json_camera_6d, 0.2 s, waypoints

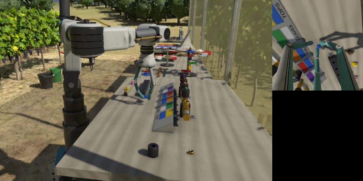R 48 26 1023, 0 95 31, -44 -28 85, 24, tips 0 -25 199, 14 6 202, -13 5 202. Base. Camera 387, 0 -95 -31
{"arm": {"position": [0.048, 0.026, 1.023], "rotation": [-0.898, 0.138, -0.418, -0.441, -0.280, 0.853], "gripper": 0.024, "thumb": [0.000, -0.025, 0.199], "index": [0.014, 0.006, 0.202], "middle": [-0.013, 0.005, 0.202]}, "base": [0.000, 0.000, 0.000]}

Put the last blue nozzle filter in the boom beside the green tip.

{"arm": {"position": [0.048, 0.019, 1.021], "rotation": [-0.781, 0.195, -0.593, -0.624, -0.244, 0.742], "gripper": 0.009, "thumb": [0.000, -0.026, 0.199], "index": [0.005, 0.005, 0.200], "middle": [-0.004, 0.004, 0.200]}, "base": [0.000, 0.000, 0.000]}
